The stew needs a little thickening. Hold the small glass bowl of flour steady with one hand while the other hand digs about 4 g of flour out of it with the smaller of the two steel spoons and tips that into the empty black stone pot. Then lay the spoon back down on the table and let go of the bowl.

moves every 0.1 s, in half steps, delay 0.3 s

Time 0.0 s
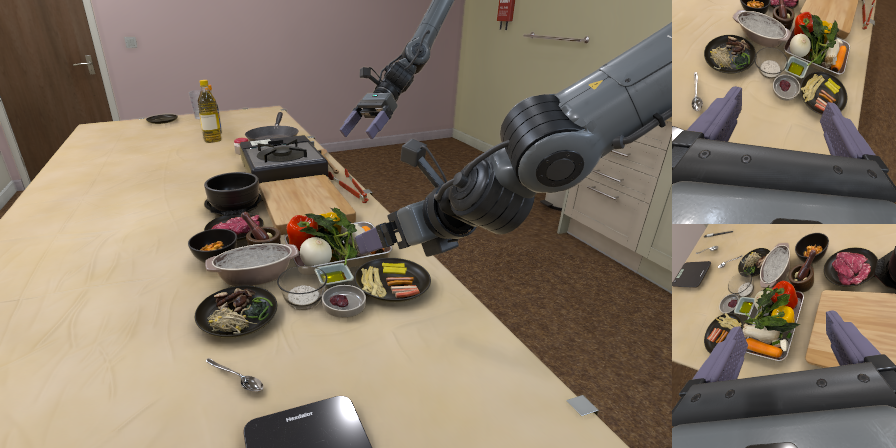C526 R510580544442556440436514575094e587483618 L517581402457558569585499553094e607490351

hold
B500500503
B501498510
B502497521
B503495532
B504494542
B504493550
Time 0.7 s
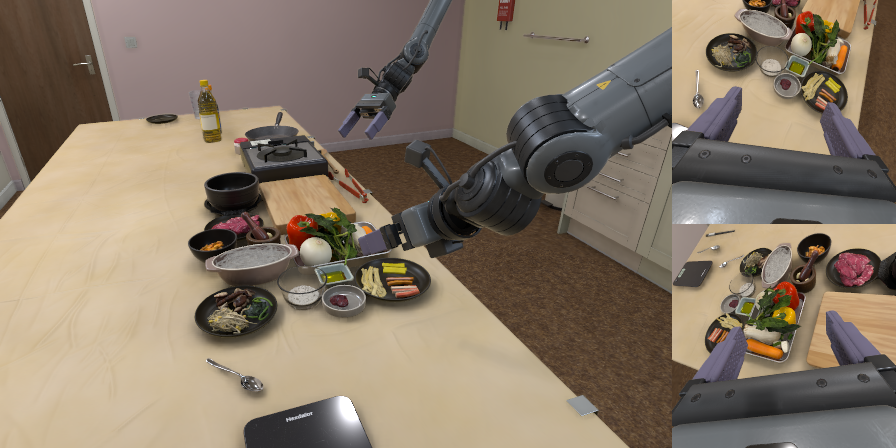C526 R508580542444556439434514574094e585483618 L519581400456558568584499555094e608490351

B505491557
B506490564
B507490570
B507490575
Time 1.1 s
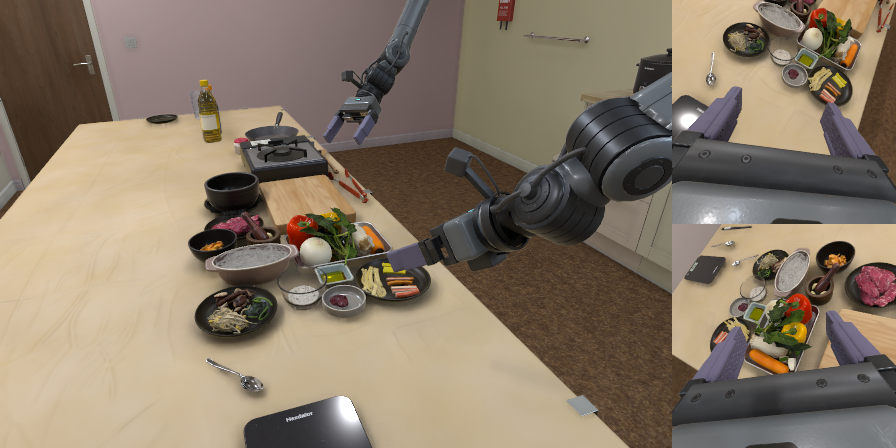C526 R499580528452556432425514564094e567483614 L529581389447558562575499566094e622490352

B507489577
B507488578
B507488578
B507489577
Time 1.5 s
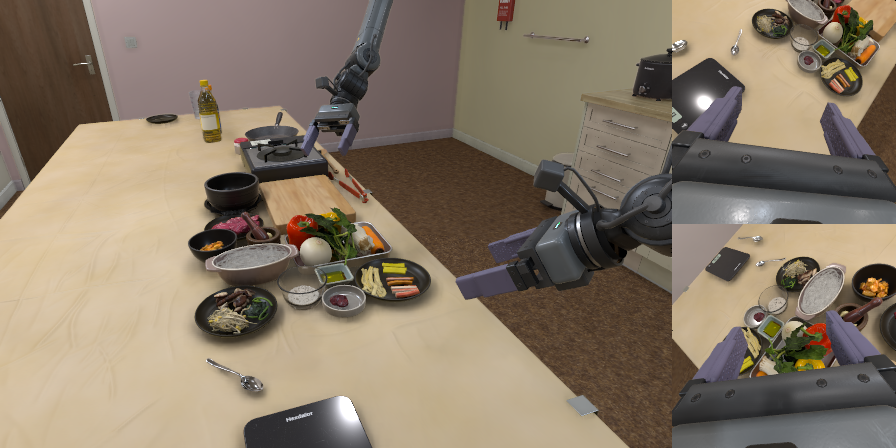C526 R488580503468556423412514546094e536483603 L547581374435558549559499581094e646490359

B507490574
B507490570
B506491563
B505492556
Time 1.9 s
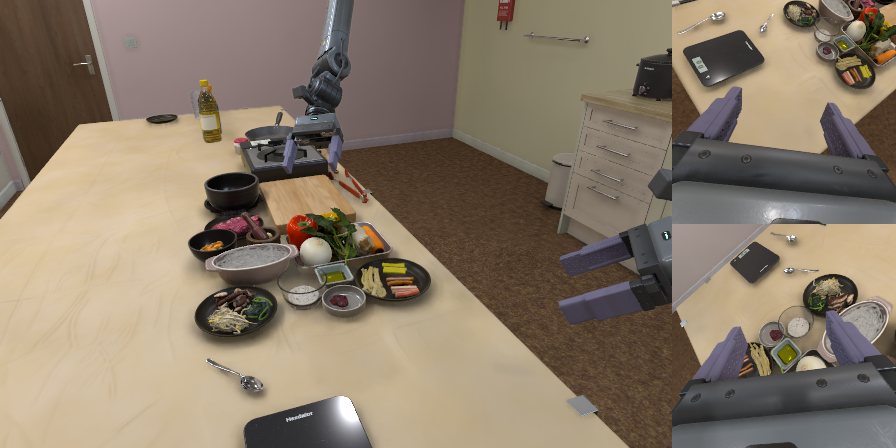C526 R482580475487556418404514524094e506483583 L571581364425558532538499592094e670490372

B504493549
B503494540
B503495530
B502497520
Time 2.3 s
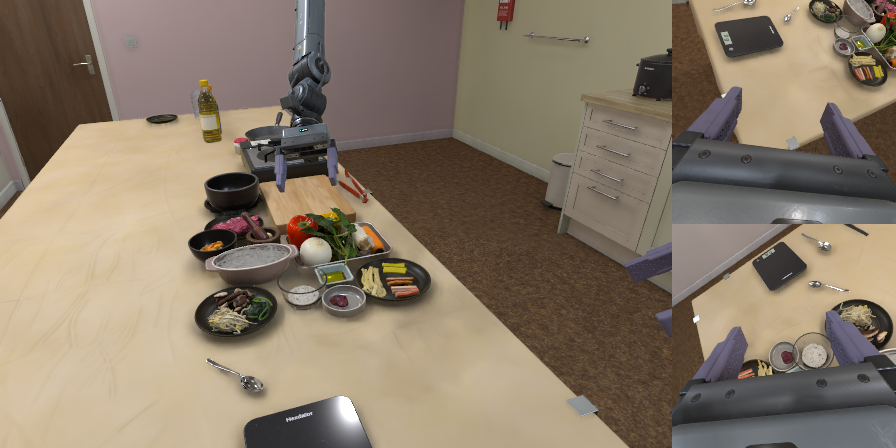C526 R483580452503556417401514506094e485483561 L590581359420558517521499598094e687490386

B501499510
hold
hold
hold
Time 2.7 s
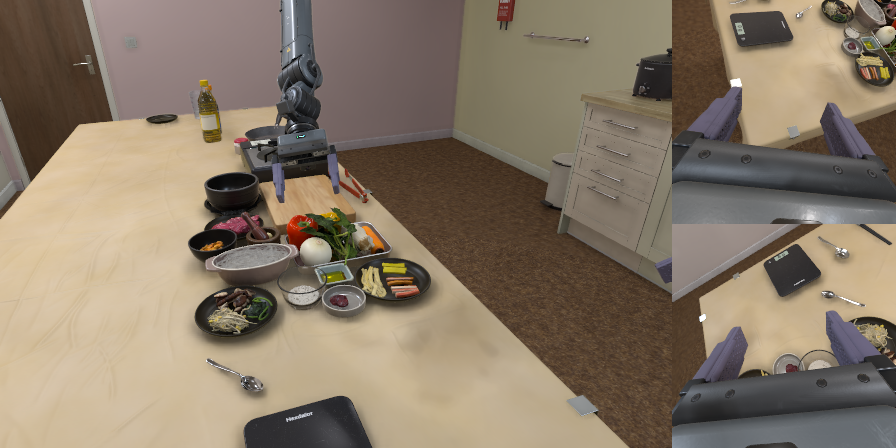C526 R484580442510556418401514497094e476483549 L599581358419558510512499599094e695490395

hold
R484490485503490502480 L479482504503492500487
R466480465507480508470 L454462507504484501474
R446468446508470512500 L430444508507476501500
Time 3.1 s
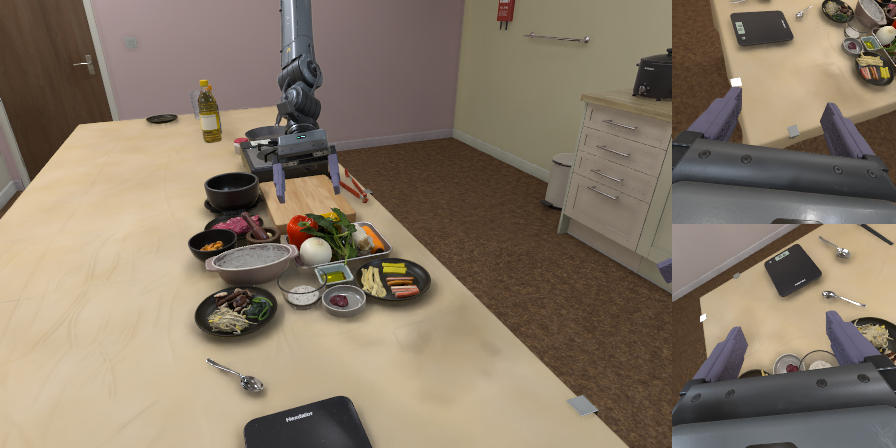C526 R484580442510556418401514497094e476483548 L599581358419558510512499599094e695490395

R441466440511462512460 L423434510507470501467
R435464438510460510500e474500446 L421430509509470502500
R437464442508462509500e490528448 L423434510507470503500
R447468448507466508490e495540442 L430440511507474503487
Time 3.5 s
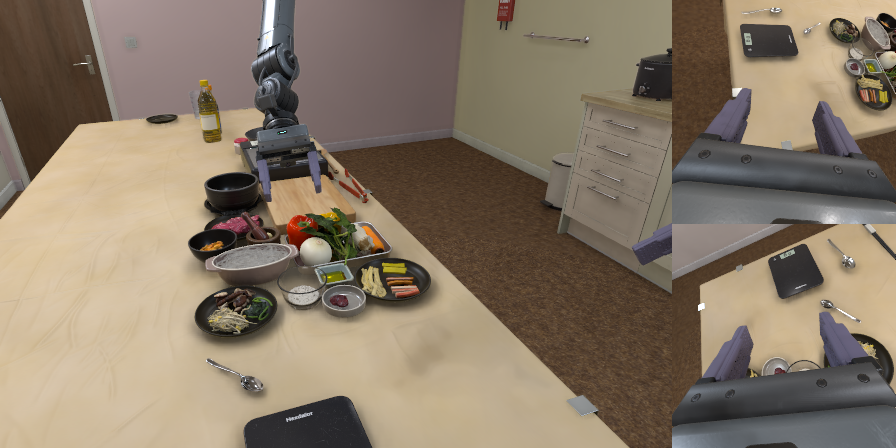C526 R476576433520561423402508481073e470479541 L588572360418558501498495600067e697489396

R455470454505470507500e491532434 L438448510506478505500
R460474458503472505500 L444452506506480505500
R460476460503472505500 L447454509505480504488
R460476460503474505500 L445452508505480504500
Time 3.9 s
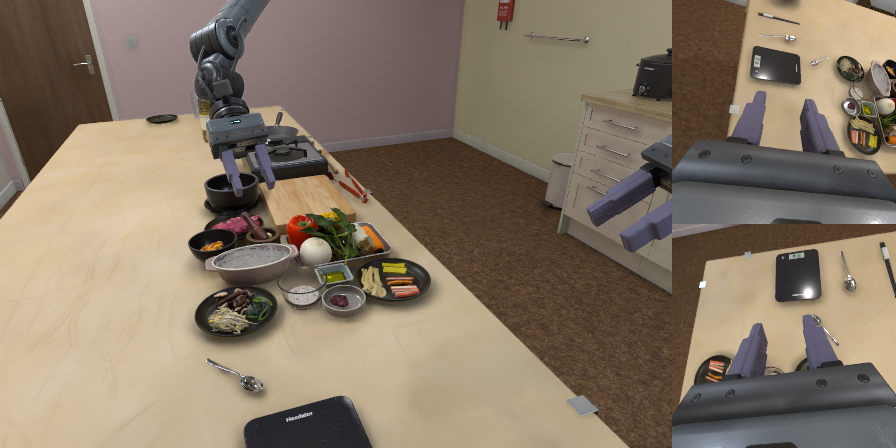C526 R463568421535566434411503455044e466483529 L572558362418556487478489597043e695490396

R464476461502476504500e492504398 L445452508506480505500
R466476463502476504500 L445454508506480505500
R473478466502478501500e494472393 L451458507505482507500
R476482473502484501500e490456413 L457462506503484505500
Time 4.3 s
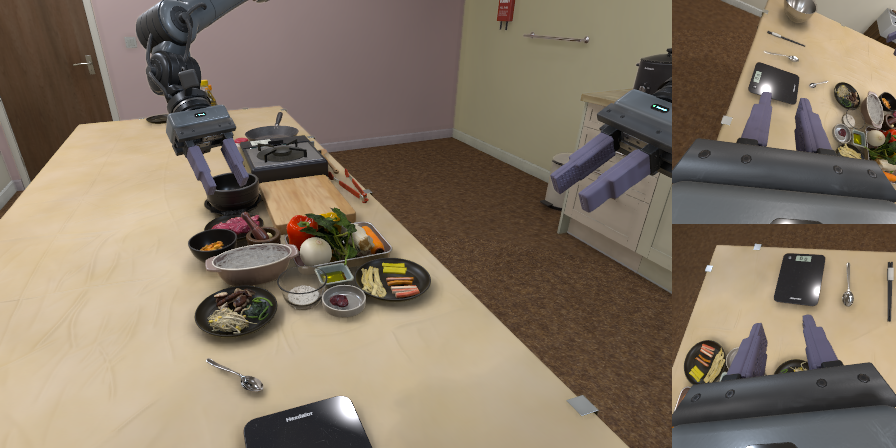C526 R454563412545569444421501438044e463486511 L560548363419554477463484592031e690493394

R478486480500486503500e494450431 L462468506505486504500
R480490484500488503500e498456435 L463468504503488505500
R478490483502488501500e508462429 L462466506503486505500
R478490483502486501500e517470418 L455460508503484505500
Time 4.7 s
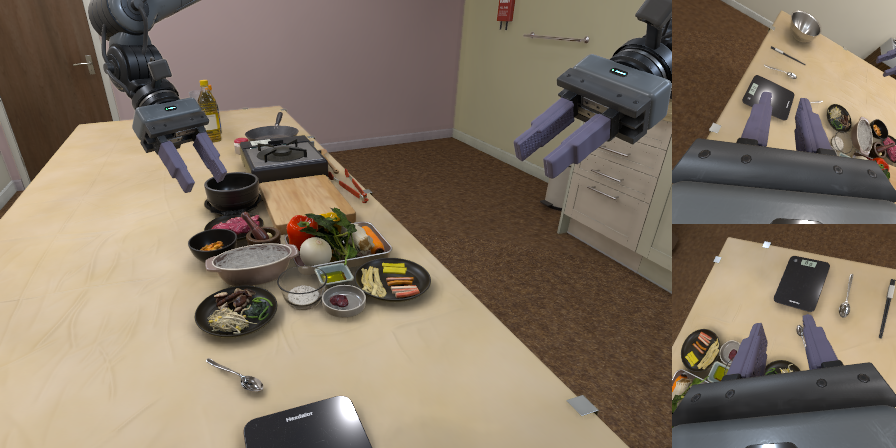C526 R449559406552570451431501427044e462481489 L550538365421552468452479585031e682496393

R478486483500488503500e523482426 L451458507505484507500
R488492490e514492460 L459464506503486505500
R496500499500498500500e504498488 L473478504502490504500
Re498500499 L488490503
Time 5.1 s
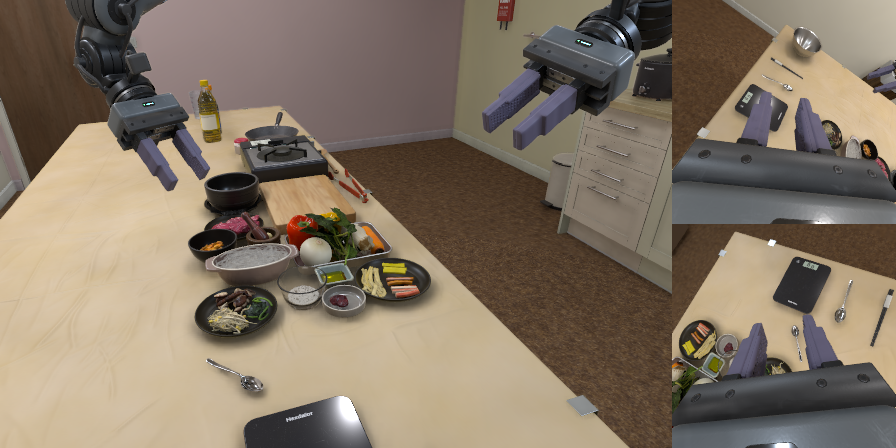C526 R444556402556570457439500421044e464473473 L540530366423550461444474579031e674498391

R502502501 L497496500
hold
hold
hold
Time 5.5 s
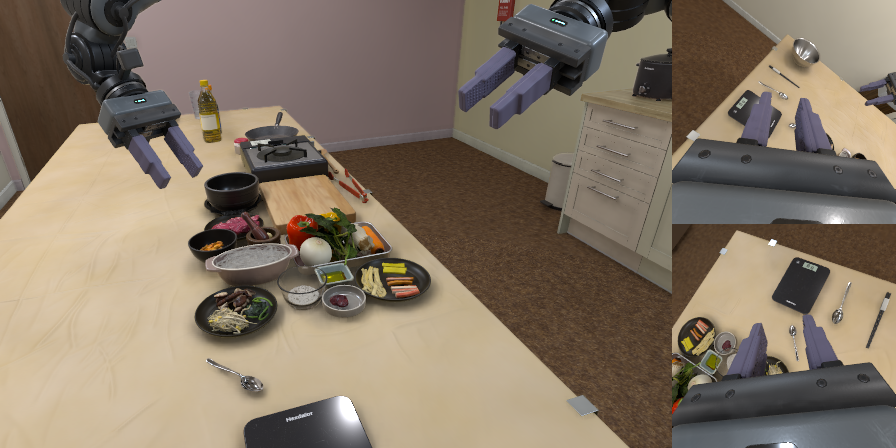C526 R443555401557570457440500420044e466471468 L535526367424549457440472575031e667499391

L500500500500498500500
R500504500 L500504500
R500510500e501508496 L499510502e500508497
R500518500e500518497 L500518500e500516497
R500526500e500526500 L501526498e501526498
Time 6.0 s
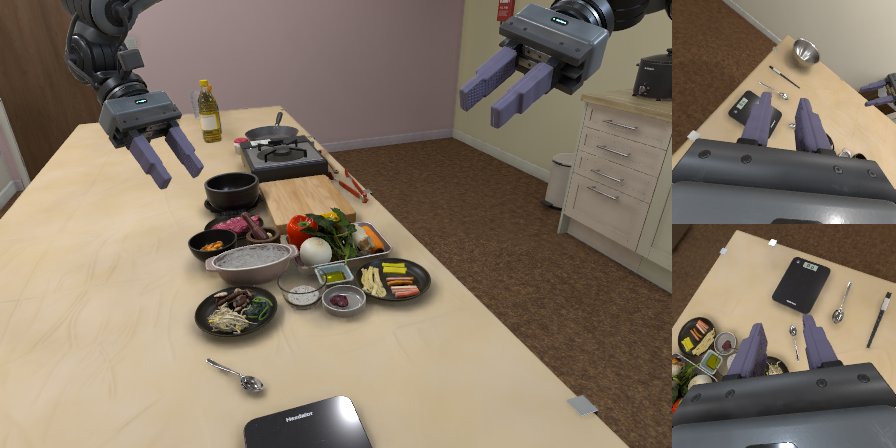C526 R443556401557570457440500420044e465472469 L536526367424548457440472575031e667499391

R500532500e500532500 L500532500e501534498
R500540500e501538498 L500540500e500540500
R500548500e504544495 L500548500e502542501
R500550500e504544495 L500550500e502542501
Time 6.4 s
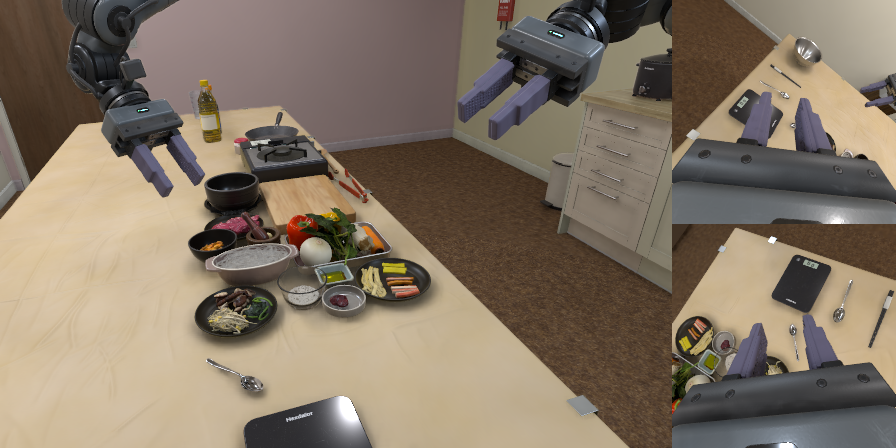C526 R443560401557570458440500420044e466475468 L535530367424548457439472574031e667503391

R501544498e501540498 L500542500e502540501
R500534500e499534502 L500534500e500538500
R500534500e500534500 L500536500e501536498
R500534500e500534500 L500536500e501536498
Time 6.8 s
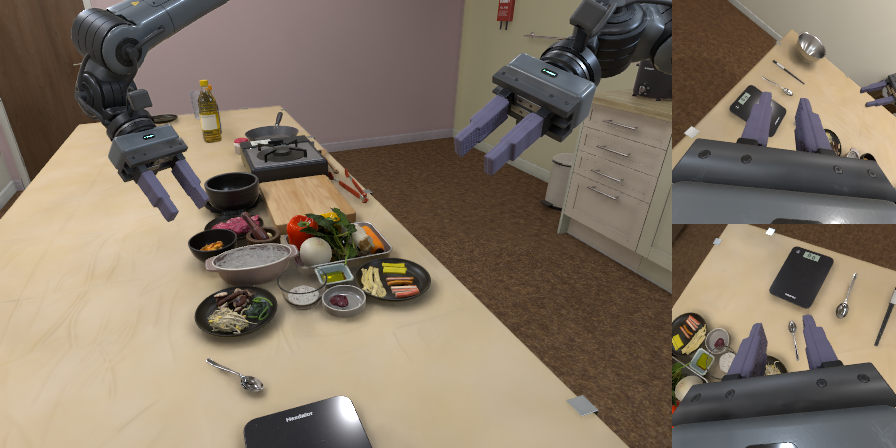C526 R443570401557571458440500420044e466485467 L535540367424549457439472574031e667511391

R500536500e498534499 L500534500e501536498
R498534499e500534500 L500534500e501536498
R500536500e500536500 L500536500e501538498
R500540500e501538498 L500540500e500540500
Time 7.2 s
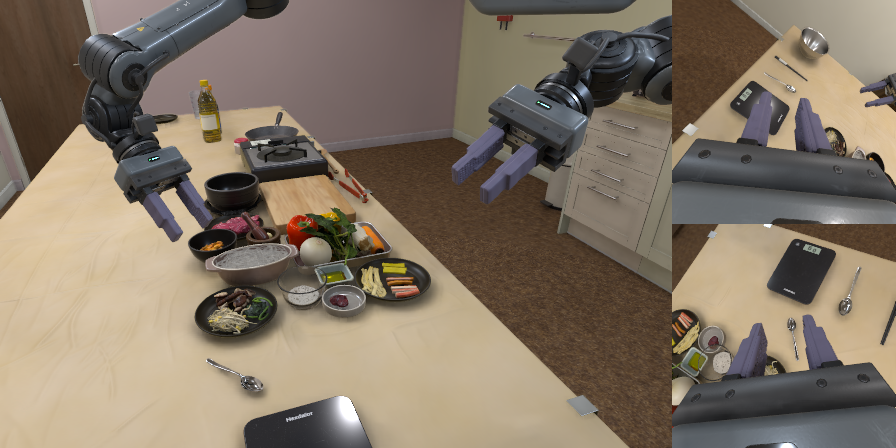C526 R443578401557571458440500420044e466493468 L535548367424548457439472574031e667520391

R500536500e500536500 L500538500e500538500
R500534500e500534500 L500536500e501536498
R498536499e500536500 L500534500e501536498
R500538500e500536500 L500538500e500538500
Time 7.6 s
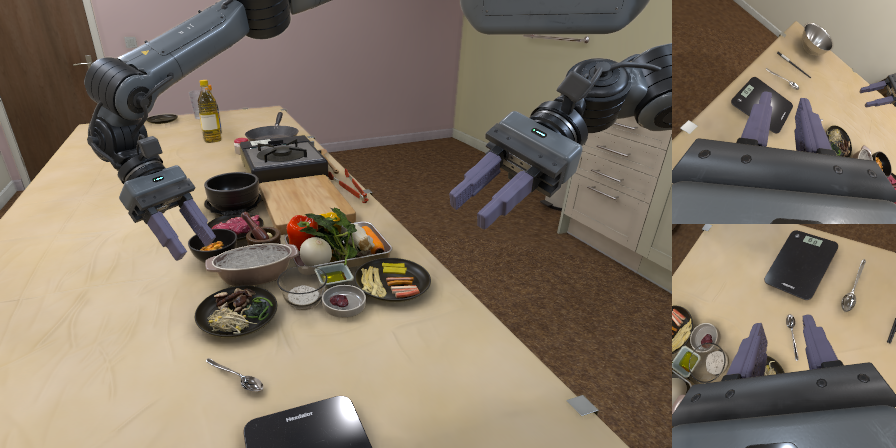C526 R443586401557571458440500420044e466501467 L535556367424548457439472574031e667528391

R502538501e500536500 L500538500e500538500
R500536500e500536500 L500536500e500538500
R500536500e500536500 L500536500e501538498
R500536500e500536500 L500538500e501538498
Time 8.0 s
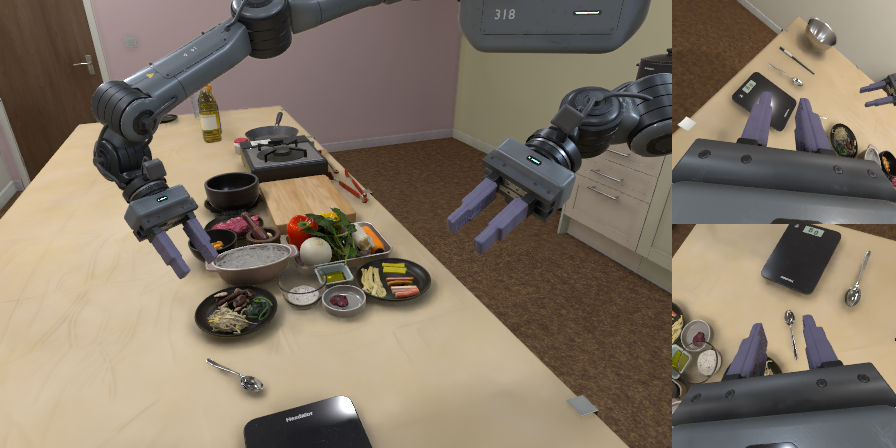C526 R443594401557570458440500420044e466509467 L535565367424549457439472574031e667536391

R500536500e500536500 L500536500e501538498
R500538500e500538500 L500538500e500538500
R500538500e500536500 L500536500e501538498
R500538500e500536500 L500538500e500538500
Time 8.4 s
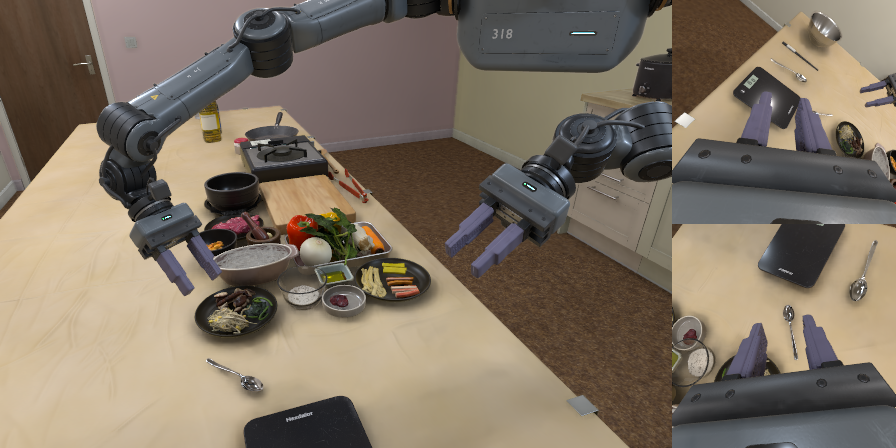C526 R443602401557570458440500420044e466517467 L535573367424548457439472574031e667544391

R500536500e500536500 L500538500e500538500
R500536500e500536500 L500536500e501538498
R500538500e500536500 L500536500e501538498
R500538500e500536500 L500536500e501538498
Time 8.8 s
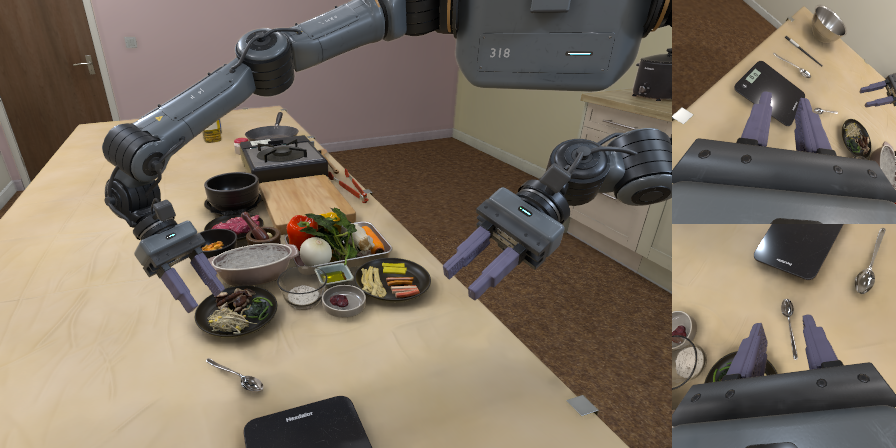C526 R443611401557570458440500420044e466526468 L535581367424548457439472574031e667553391

R500536500e500536500 L500538500e500538500
R500538500e500536500 L500538500e500538500
R500536500e500534500 L500536500e501536498
R500530500e497532500 L500530500e500534497
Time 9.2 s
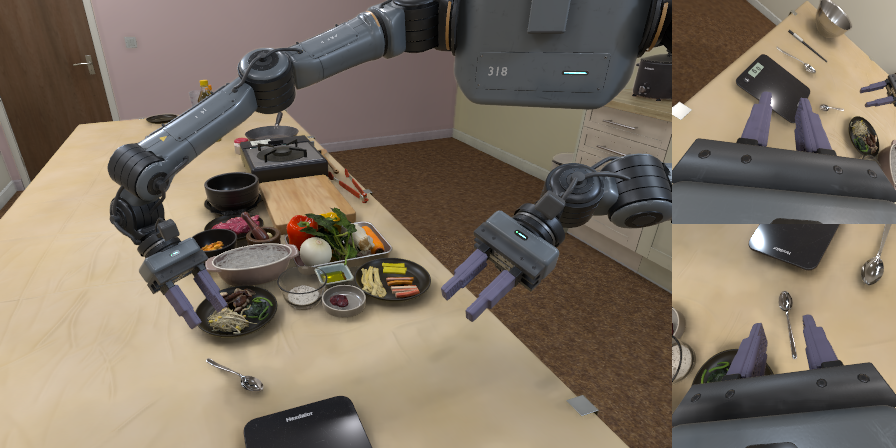C526 R443619401557570458440500420044e466534468 L535589367424548457439472574031e667561391

R500520500e495524503 L500520500e500530497
R498512499e495514503 L500512500e500518497
Le501506498
hold
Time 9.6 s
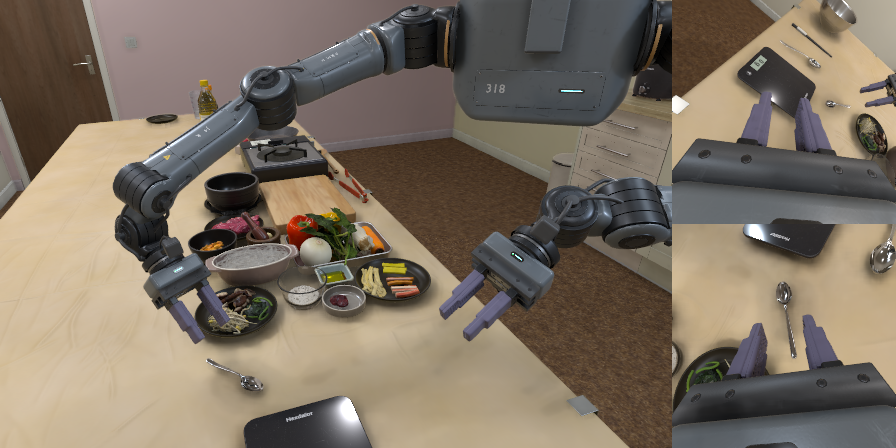C526 R443627401557570458440500420044e466542468 L536597367424549457439472574031e667569391

hold
hold
R511522493502498501482
R521540486e511520493
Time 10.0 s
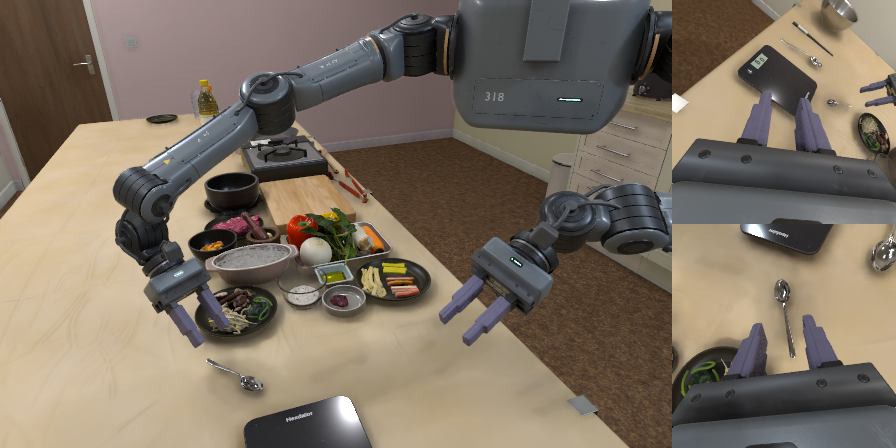C526 R443628401557570457440500420044e465544468 L536598367424548457439472574031e667571390

R528548481e509524495
R521546483500500500500e512524494
R514538488e511520493
R508528493500500500500e509516495
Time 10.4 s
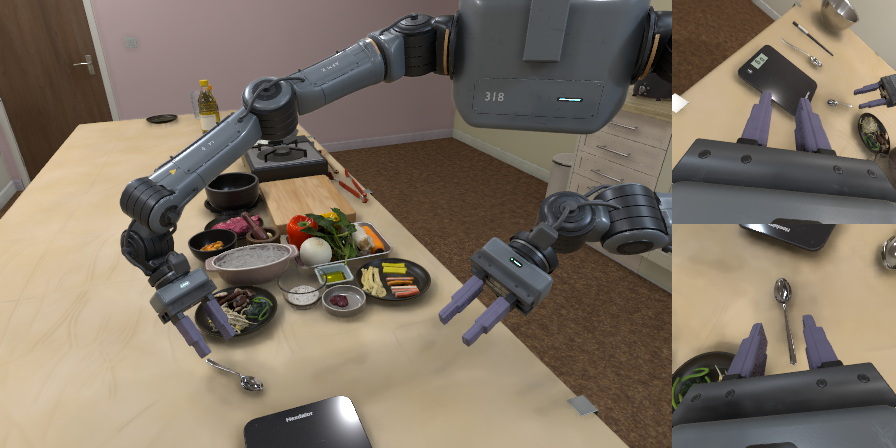C526 R446633399557571459441500419044e467546467 L536598367424549457439472574031e667571390

R502524497e507514495
R502518497e505512497
R504512498e504508498
Re500502500
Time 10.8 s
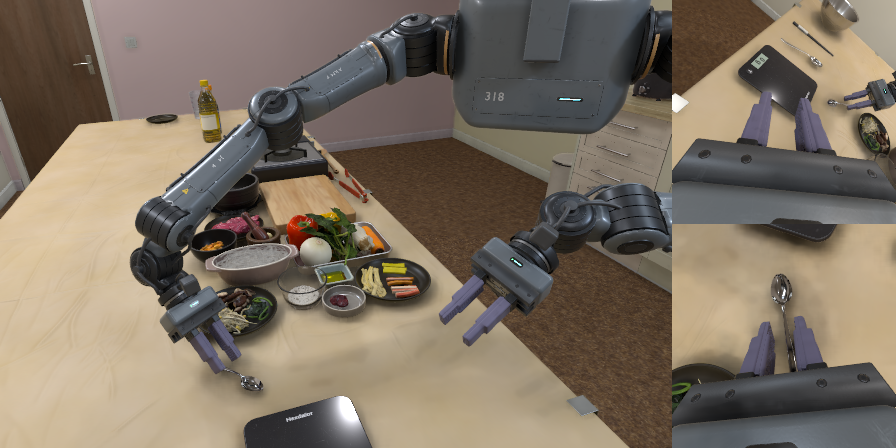C526 R449641397557571459441500419026e469550466 L536598367424548457439472574031e667571390

hold
R500502500500500500474
hold
hold
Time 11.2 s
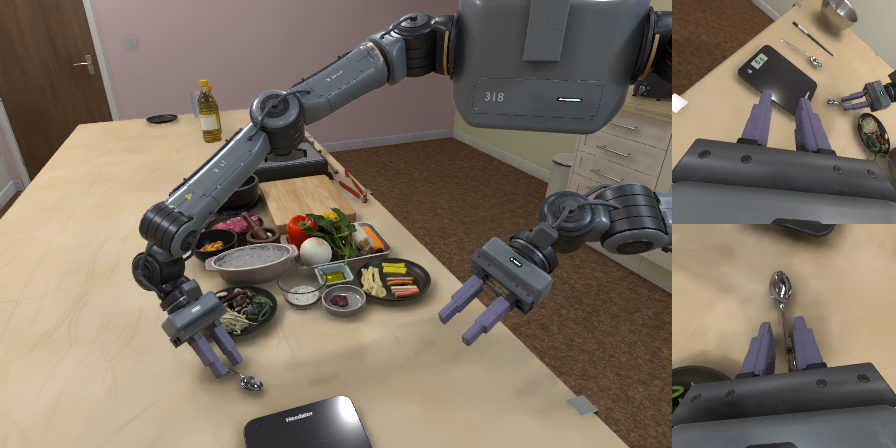C526 R449643396557571459441500419026e470552465 L535598367424548457439472574031e667571390

hold
hold
hold
hold
hold
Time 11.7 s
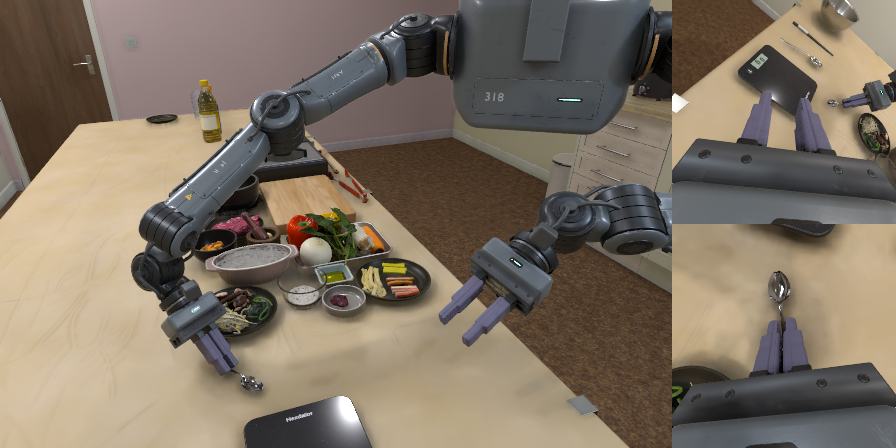C526 R449643396557571459441500419006e470552465 L535598367424548457439472574031e667571390

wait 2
R502480501e482478516
R502458501e467456535
R504442501500502500500e459444552
R516440502500506500500e459448567
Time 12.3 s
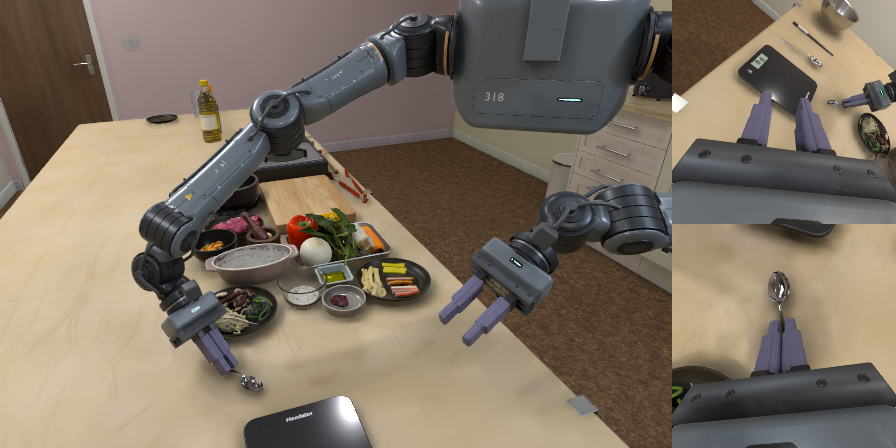C526 R449643396557571459441500419006e470552465 L536598367424548457439472574031e667571390

R537442504502514501500
R556446507502520501500
R567446505502526501500
R577446506503530502500
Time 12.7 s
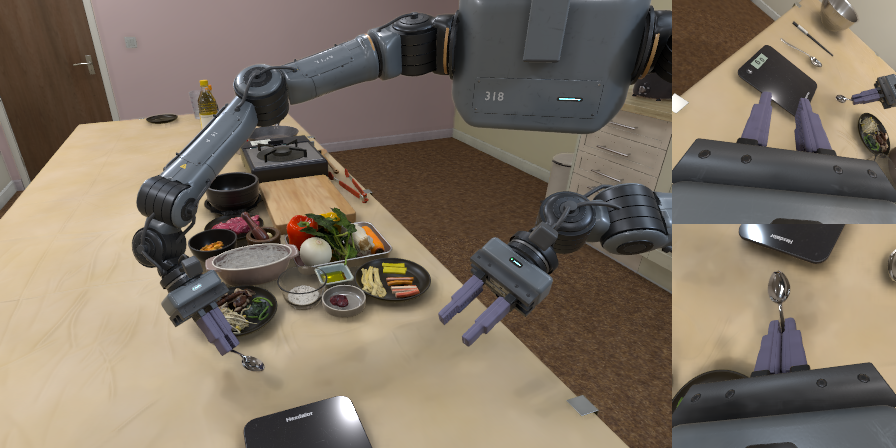C526 R452630397555571457438500421006e462541476 L535598367424548457439472574031e667571391

R585450506505530504500
R589456504505530504500
R588462502507532503500
R588470502511532506500
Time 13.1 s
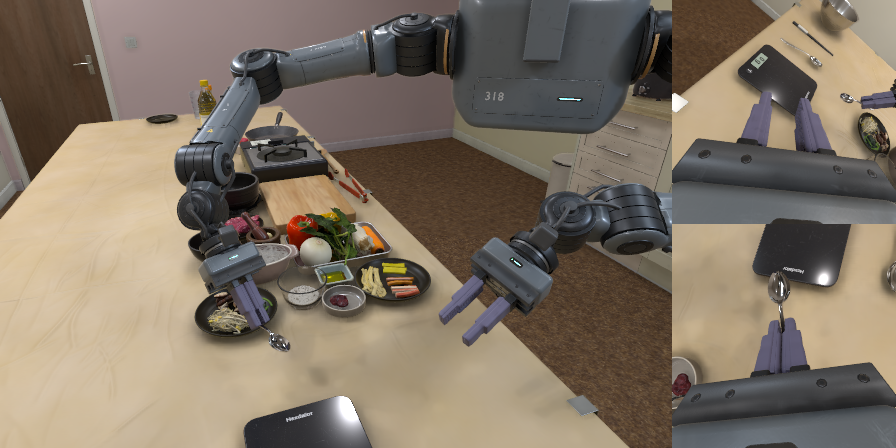C526 R467619398543574448423500436006e456535499 L535598367424549457439472574031e667571391

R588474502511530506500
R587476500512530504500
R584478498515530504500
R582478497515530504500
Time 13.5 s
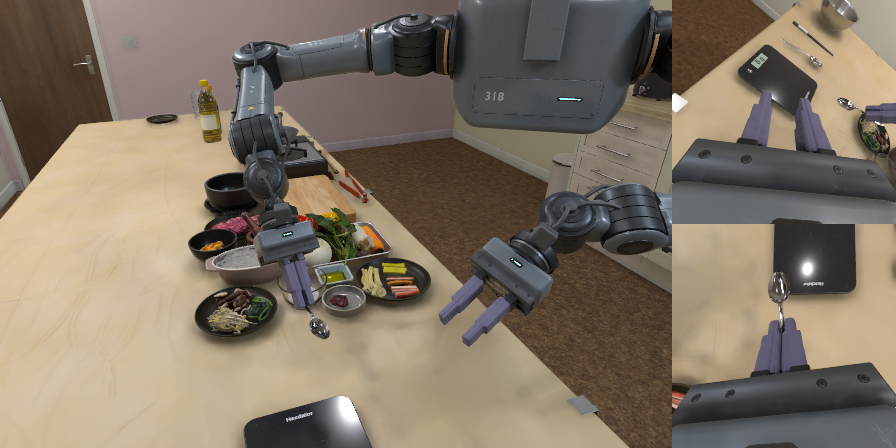C526 R486611399527579445410500457006e456532508 L535598367424549457439472574031e667571391

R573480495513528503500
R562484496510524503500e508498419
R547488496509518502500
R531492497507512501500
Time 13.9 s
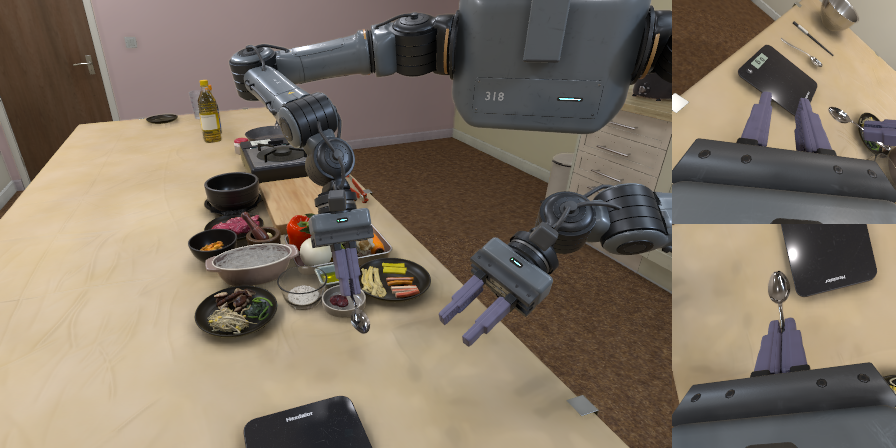C526 R505606399512585448402500478006e456534498 L535598367424548457439472574031e667571391

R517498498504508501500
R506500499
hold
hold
